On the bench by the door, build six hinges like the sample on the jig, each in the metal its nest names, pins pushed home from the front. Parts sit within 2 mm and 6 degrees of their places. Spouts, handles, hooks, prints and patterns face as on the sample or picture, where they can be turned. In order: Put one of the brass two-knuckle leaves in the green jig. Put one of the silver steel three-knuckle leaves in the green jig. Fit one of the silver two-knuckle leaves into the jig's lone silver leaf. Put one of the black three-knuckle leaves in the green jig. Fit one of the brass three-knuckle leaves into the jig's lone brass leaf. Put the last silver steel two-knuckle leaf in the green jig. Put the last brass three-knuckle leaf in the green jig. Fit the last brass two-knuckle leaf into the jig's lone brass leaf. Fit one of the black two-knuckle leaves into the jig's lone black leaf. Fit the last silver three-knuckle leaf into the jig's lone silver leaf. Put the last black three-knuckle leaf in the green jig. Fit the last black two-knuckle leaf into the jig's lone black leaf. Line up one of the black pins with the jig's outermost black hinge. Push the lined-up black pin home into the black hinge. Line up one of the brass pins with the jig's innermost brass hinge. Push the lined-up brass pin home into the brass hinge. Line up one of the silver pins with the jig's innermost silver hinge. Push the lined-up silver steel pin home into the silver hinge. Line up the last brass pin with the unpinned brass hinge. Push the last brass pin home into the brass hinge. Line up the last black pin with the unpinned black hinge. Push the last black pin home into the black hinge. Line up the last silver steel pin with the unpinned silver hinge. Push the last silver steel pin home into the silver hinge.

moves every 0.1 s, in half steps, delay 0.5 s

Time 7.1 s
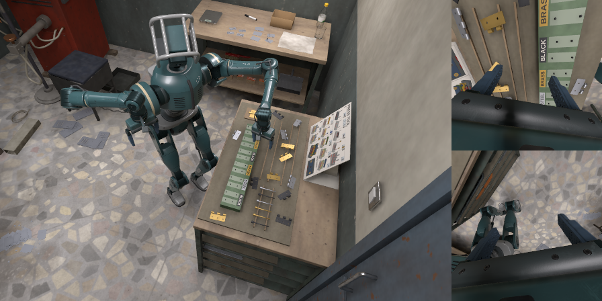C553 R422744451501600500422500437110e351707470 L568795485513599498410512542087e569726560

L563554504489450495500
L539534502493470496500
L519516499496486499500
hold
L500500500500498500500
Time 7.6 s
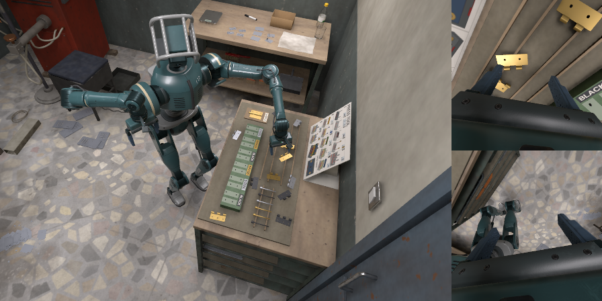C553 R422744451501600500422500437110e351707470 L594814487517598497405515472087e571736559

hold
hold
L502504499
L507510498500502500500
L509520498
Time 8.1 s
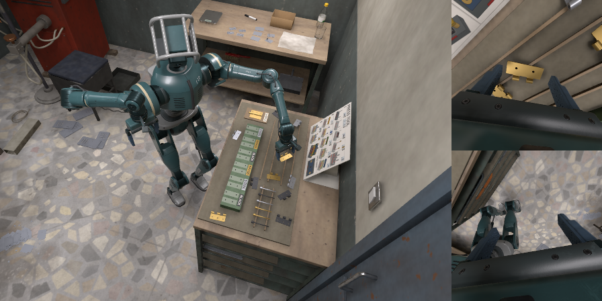C553 R422744451501600500422500437110e351707470 L600819487519598496411515457087e571740557

L507528498
L504524499
L502516499
hold
hold
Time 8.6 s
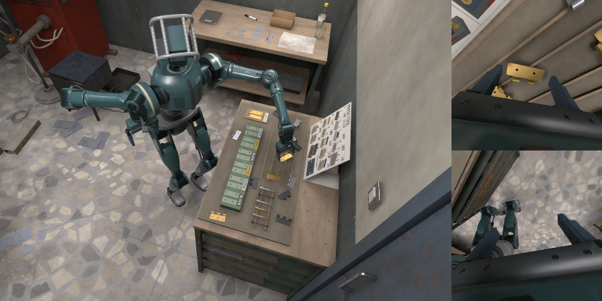C553 R422744451501600500422500437110e351707470 L601821487519598496411515458087e570741557

hold
L500502500501500498473
hold
hold
hold
hold
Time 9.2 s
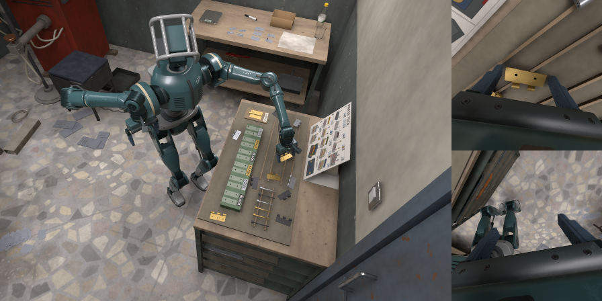C553 R422744451501600500422500437110e351707470 L602824487519598496411515458087e570743555

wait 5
L503502503
hold
hold
hold
L496492501
L488478505499504502500
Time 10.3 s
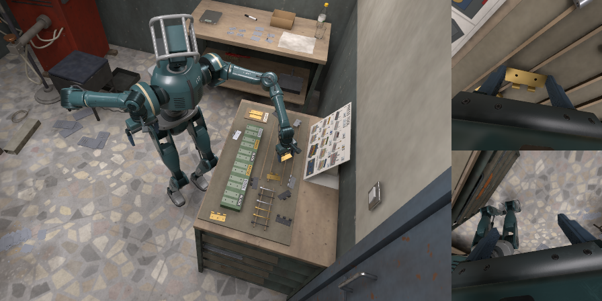C553 R422744451501600500422500437110e351707470 L602825487519598496411516458075e570743556

L466458510503512503500
L440446517507522506500
L413460525508532508500
L394482534508538510500e505470535
L383496537510542511500e504480532
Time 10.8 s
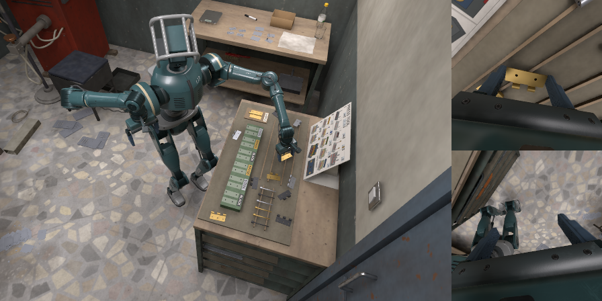C553 R422744451501600500422500437110e351707470 L601823487519598496410516459075e571742557

L379498536510544511500e503490521
L381500537510544511500e502490517
L385502536507542512500
L399508531505536512500
L417512526506530510500
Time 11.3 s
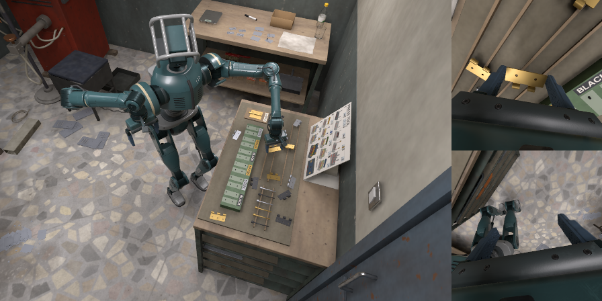C553 R422744451501600500422500437110e351706470 L577814495511599498401511488075e572734567

L446512517504520507500
L473508507501510504500
hold
hold
hold
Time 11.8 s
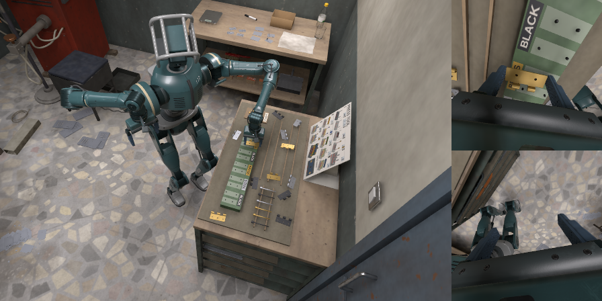C553 R422744451501600500422500437110e351706470 L549816504503600502403502524075e572733568

hold
hold
L498498499
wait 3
L501504498
L499508496
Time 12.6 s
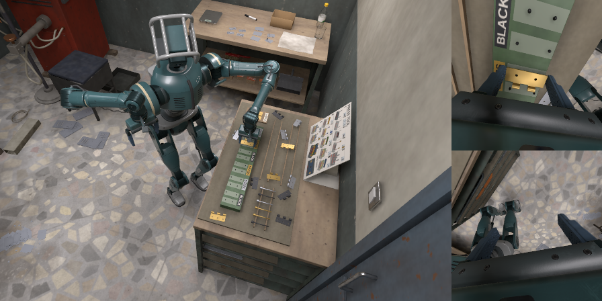C553 R422744451501600500422500437110e351706470 L545817505501600502404500528075e572734568

L501510498
L500508500
L500508500
L500506500500500500511
L500504500
hold
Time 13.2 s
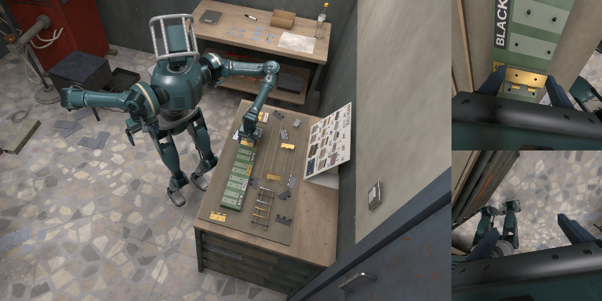C553 R422744451501600500422500437110e351706470 L545818504501600502404500529075e572734567

hold
hold
hold
L504490501500498500500
L511478505500492500500
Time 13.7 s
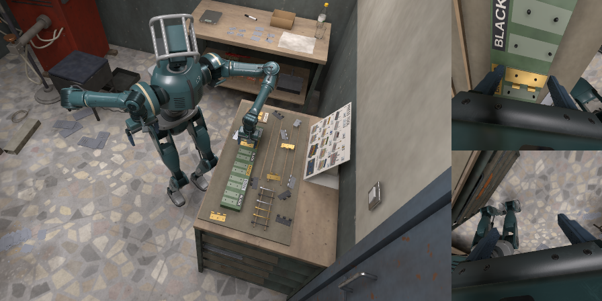C553 R422744451501600500422500437110e351706470 L545819504501600502404500528086e572735567

L527474513499476502500
L546476520499460504500
L567486528500442506500e504494557
L582496536502428509500
L589500540502422507500
L590500542504420507500
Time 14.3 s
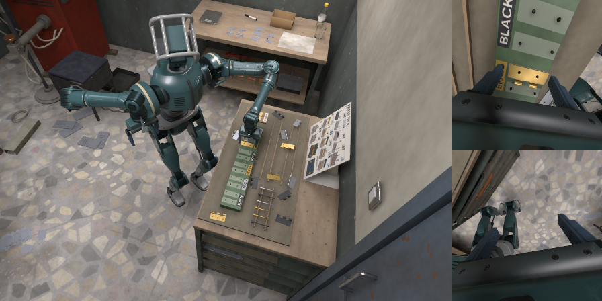C553 R422744451501600500422500437110e351706470 L548816506500600502402500520086e573734571

L592500543506420508500
L593500541506420508500
L591500540508420508500e496500522
L590500542510422509500
L591500538510424509500
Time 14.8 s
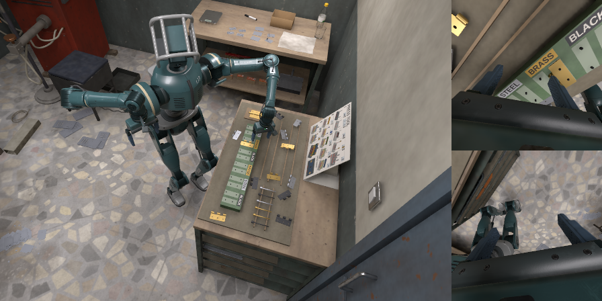C553 R422744451501600500422500437110e351707470 L570814515492600501410493456086e573735586

L585508537513426507500
L572524531511438507500
L556534525509454504500
L533528515506472502500
L517514506502486501500
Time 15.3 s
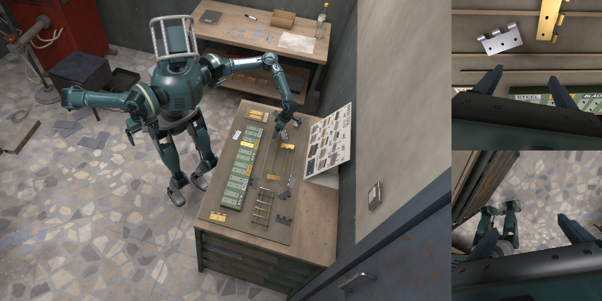C553 R422744451501600500422500437110e351707470 L595814526482598499466493406086e573737591

hold
hold
hold
hold
L501506502502500501500
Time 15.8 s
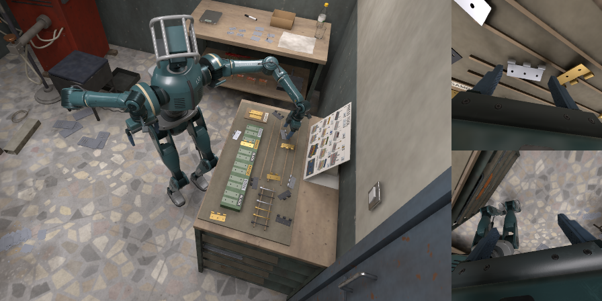C553 R422744451501600500422500437110e351707470 L608820532478598498504499400086e574741587

L501512502501500502500
L498522501
L494528498
L494524498
L496516499
hold
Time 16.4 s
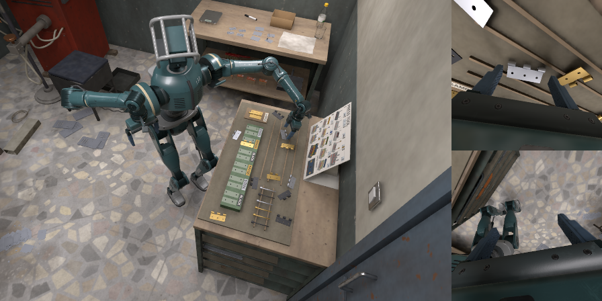C553 R422744451501600500422500437110e351707470 L608821532478598499504500400086e574742586

hold
L500500500500500500475
hold
hold
hold
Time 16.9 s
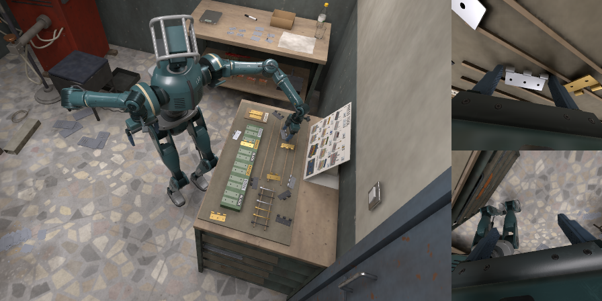C553 R422744451501600500422500437110e351707470 L607826532477597499504500400086e574744585

hold
hold
hold
hold
L498490499
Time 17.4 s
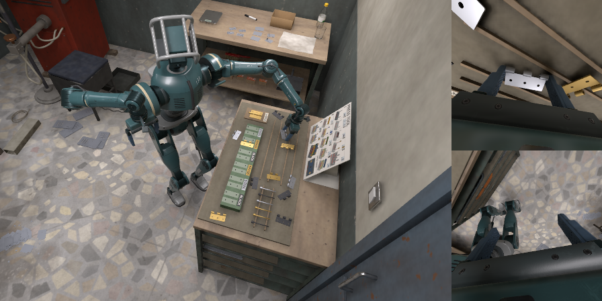C553 R422744451501600500422500437110e351707470 L607826532477597499504500400075e574744585

L496476501500504500500
L485454500497514497500
L471440501493528496500
L451452504489548495500e491474551
L436474506486566492500e491484551
L427492504484576492500
L421498502484580492500
L418500503486582490500
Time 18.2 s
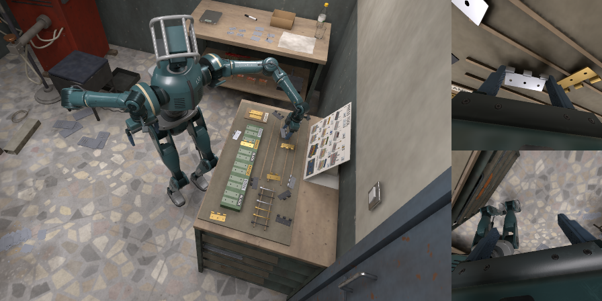C553 R422744451501600500422500437110e351707470 L605819532479598499497498400075e573740591

L418500503488584489500
L418500503488584489500
L420500504490582489500
L420500504492582490500e494500517
L423502503494578490500e497496510
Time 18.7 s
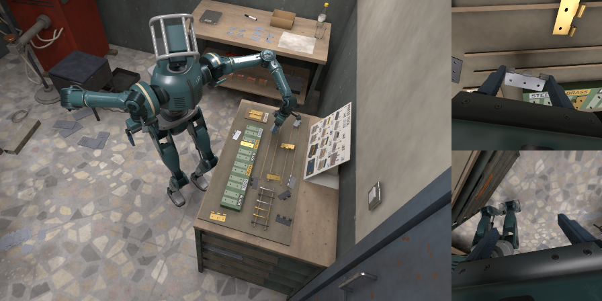C553 R422744451501600500422500437110e351706470 L586814533486599497436489424075e570739604

L435506504496566491500e499498502
L450510503498552493500
L469508500499534496500
L484506500499516498500
L494504500500506500500
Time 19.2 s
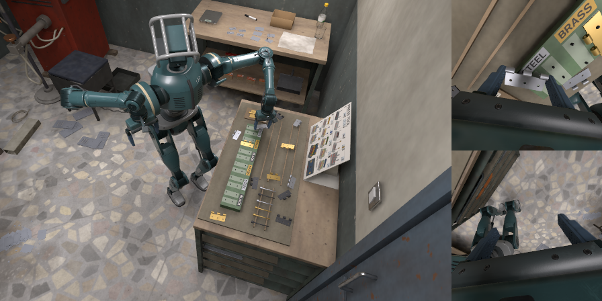C553 R422744451501600500422500437110e351706470 L564814534495600495400495494075e568739610

hold
hold
hold
hold
L501502498500498500500
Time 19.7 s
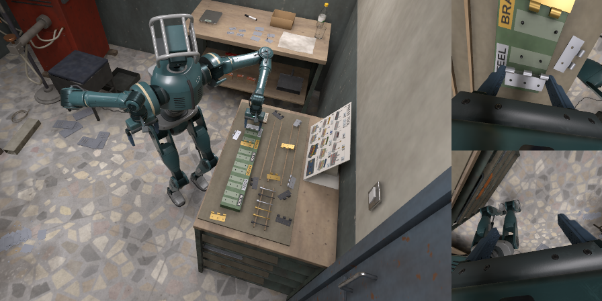C553 R422744451501600500422500437110e351706470 L554816535499600494404500528075e568740609

L501506498
L500508500
L500508500
L500508500
L500508500
L500506500500500500510
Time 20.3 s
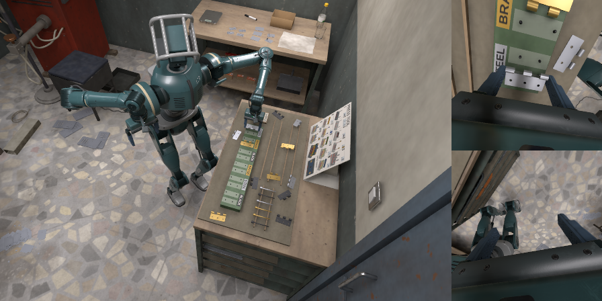C553 R422744451501600500422500437110e351706470 L554816535498600495404500528075e569740608

hold
hold
hold
hold
hold
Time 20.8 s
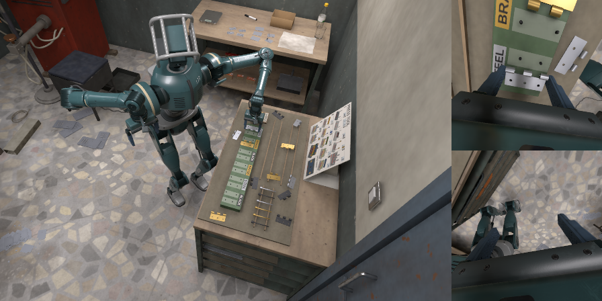C553 R422744451501600500422500437110e351706470 L554819535498600495404500528075e569740608

L504490501
L511480505498502499460
L532474511498504499460
L558476515500504500460
L585486522499506502460
L603496527497510503460
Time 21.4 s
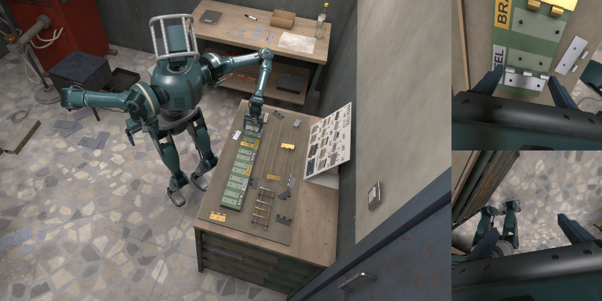C553 R422744451501600500422500437110e351707470 L555818535498600495404500528085e569740608

L610500531498510501500
L612500531498510501500
L612500531498510501500
L614500530498512499500e506492483
L612500529498512499500e513488473
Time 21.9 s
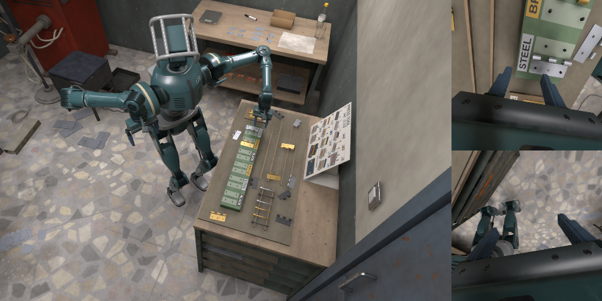C553 R422744451501600500422500437110e351707470 L572813539497600493406499533046e565741616

L612500529498510501500
L612504531498510501500
L610508529498510499500
L599520526498510499500
L581528521498508499500
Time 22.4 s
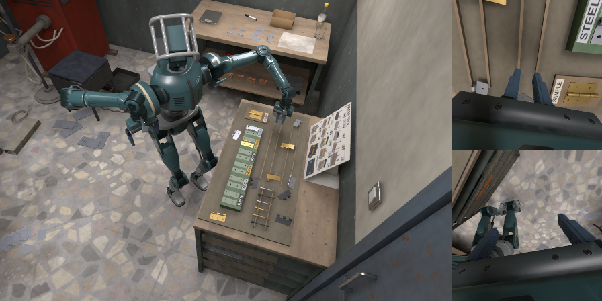C553 R422744451501600500422500437110e351706470 L603813548495599491410499543024e566741614

L552522514
L526510505501502498500
L510502503
hold
hold
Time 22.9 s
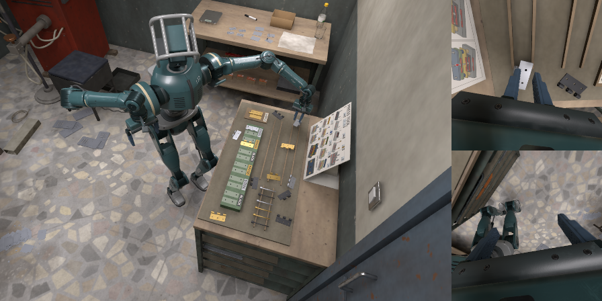C553 R422744451501600500422500437110e351706470 L631817555492599489413499550024e572742597

hold
L502506501498500499500
L501512502498500501500
L500522500
L497530497
L497526497
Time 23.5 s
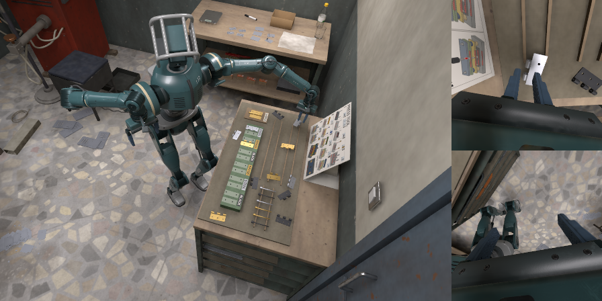C553 R422744451501600500422500437110e351706470 L634818556493599490414499551024e573744594

L499516498
hold
hold
L500500500500500500477
hold
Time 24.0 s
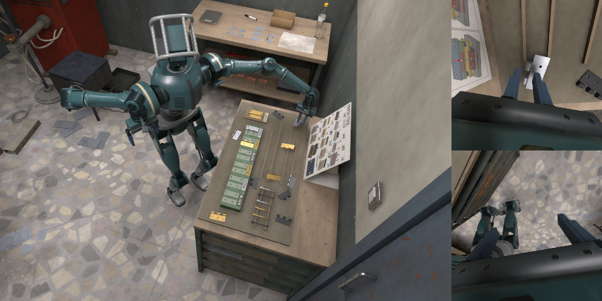C553 R422744451501600500422500437110e351706470 L634824556492599489414499551024e573747592

hold
hold
hold
hold
hold
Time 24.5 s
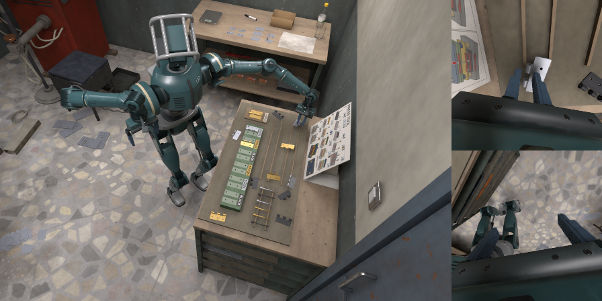C553 R422744451501600500422500437110e351706470 L634825556492599488414499551013e573747592

hold
L500490500
L496480499500498500500
L485460496502490501500
Re499500502 L469444492504478501500e491462543
L444448485505462503500e482464559
L419466479505450503500e481478563
L404484473507438504500
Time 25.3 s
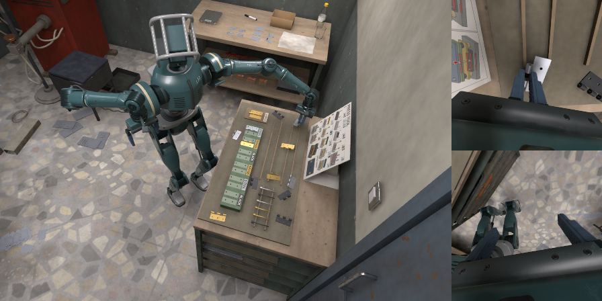C553 R422744451501600500422500437110e351706470 L634823556493599488414499550010e573746593

L394496470509432504500
L390500469509428504500
L390500469508428502500
L389500467506428502500
L391500467506428502500
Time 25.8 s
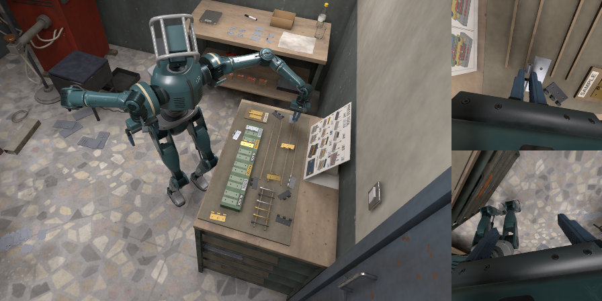C553 R422744451501600500422500437110e351706470 L617812551495599491401496514010e568739608

L390500469506426502500
L390502469506426502500
L394502470506428502500
L400500472504432499500
L417506476502444499500
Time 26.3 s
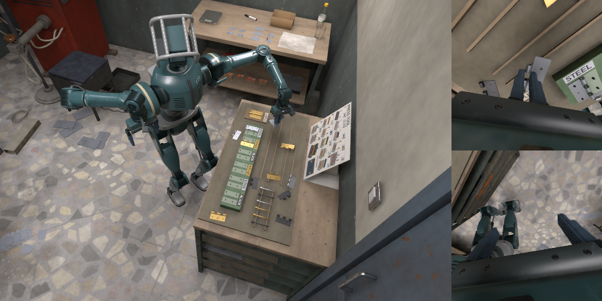C553 R422744451501600500422500437110e351706470 L587812542498600495414496450010e565740615

L436512483502458499500
L461510490502474501500
L483506495500486500500
L494502498
L498500499
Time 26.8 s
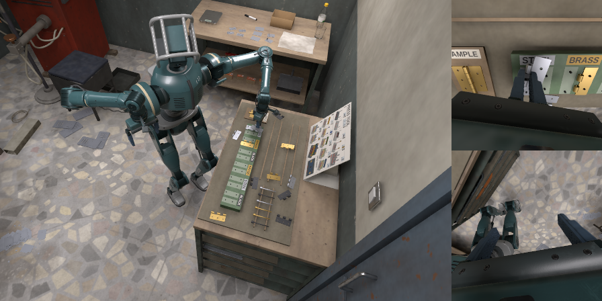C553 R422744451501600500422500437110e351706470 L559813535500600499459499409010e569739608

hold
hold
L501502498501500502500
L501504498501500504500
L501504498501500504500
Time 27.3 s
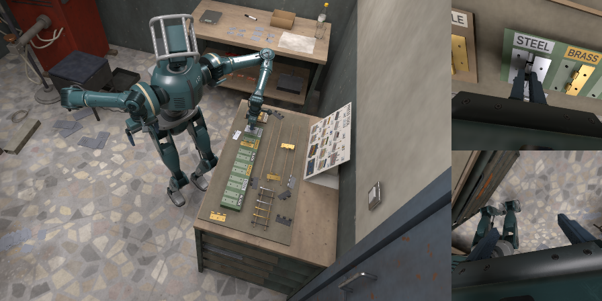C553 R422744451501600500422500437110e351706470 L554814533500600499471500404010e570739604

L502504501
L500506500
L500506500
hold
hold
hold
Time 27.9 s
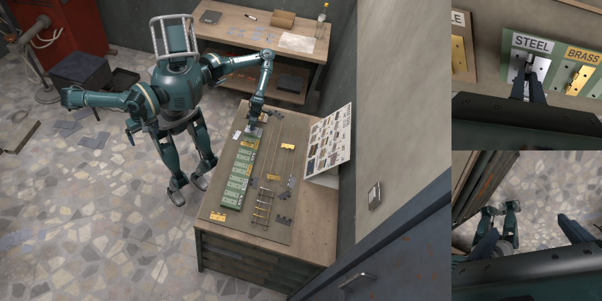C553 R422744451501600500422500437110e351706470 L554815533498600500471500404010e570739604

L499502502
L499506502
L499508502
L500508500
L500508500
L500508500500500500511
L500508500
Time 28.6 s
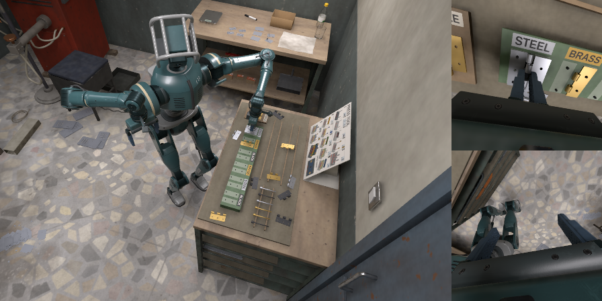C553 R422744451501600500422500437110e351706470 L554816533498600500471500404010e570739603

hold
hold
hold
hold
L501490502500498500500
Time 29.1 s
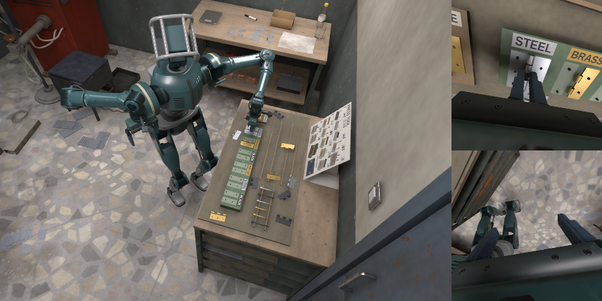C553 R422744451501600500422500437110e351706470 L554818533498600500471500404020e570740603

L505480505500496500500
L518476517500488500500
L536476530500480500540
L554484547500468500540
L569494561501456498540
L581500571501450498540
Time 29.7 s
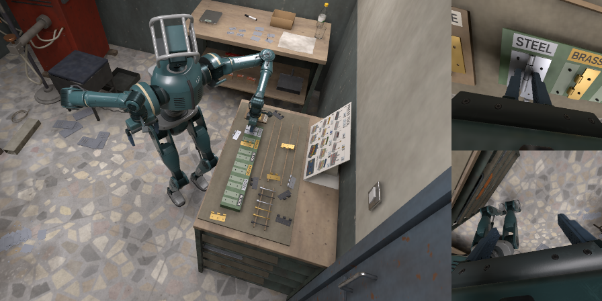C553 R422744451501600500422500437110e351706470 L554816534498600500473499404021e570740605

L584500576501448498540
L585500576502448501534
L585502576502448501500
L584504574501448498500
L577510570501452498500
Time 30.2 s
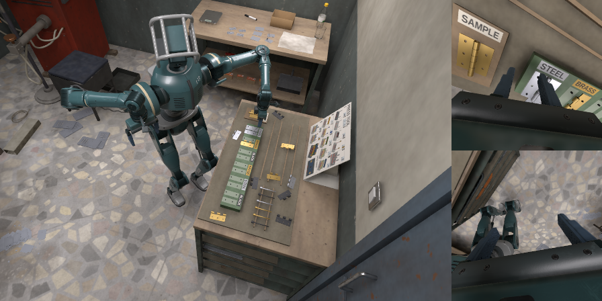C553 R422744451501600500422500437110e351706470 L570813547499600499506499400053e562743621

L565526558501460498500e490508508
L550538544501470498500e496508501
L531530525501480498500
L515514512
hold
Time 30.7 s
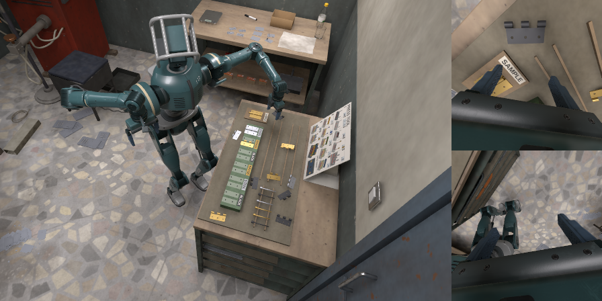C553 R422744451501600500422500437110e351706470 L593814568499600499552500414087e554746631

L500502500500500500500
hold
L500500500
hold
L500504500
